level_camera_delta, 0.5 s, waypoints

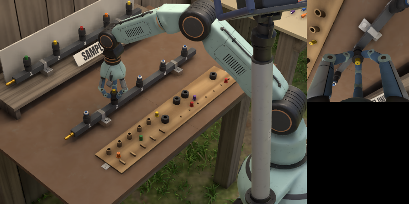R -126 1216 1458, -1 100 0, -82 0 57, 23, tips 0 -20 145, 17 9 146, -16 11 146. Base. Camera 2109, 1 65 76, 100 -2 0

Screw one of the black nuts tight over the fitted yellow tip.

R501499499499616499485t500519490i475487484m525484483 B500500500
